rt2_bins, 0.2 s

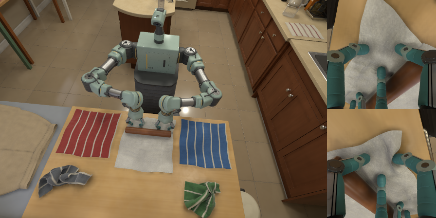R 486 -86 875, 1 0 -100, -50 87 0, 45, tips 0 -31 146, 26 15 146, -26 15 146. L 490 92 874, 0 0 -100, 50 86 0, 51, tips 0 35 146, 29 -16 145, -28 -17 146. Base. Camera 1054 59 1848, -58 2 -82, -7 99 7

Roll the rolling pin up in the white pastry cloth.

0 128 128 128 128 128 128 213 128 130 127 126 126 127 130 127 127 128 128 128 128 128 128 255 128 116 124 115 136 121 141 136 120 128 128 128
